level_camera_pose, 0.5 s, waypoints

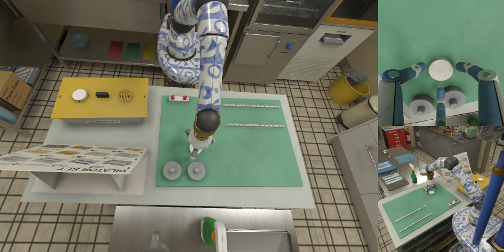R 89 687 221, 0 100 0, 65 0 -76, 68, tips 0 -42 147, 36 21 146, -37 21 146. Base. Camera 732, 7 91 42, 100 -8 0
R522672305500600500565500424068t500500500i500500500m500500500 B500500500

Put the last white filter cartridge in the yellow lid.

R522676305500600500565500424067t500501500i499500500m501500500
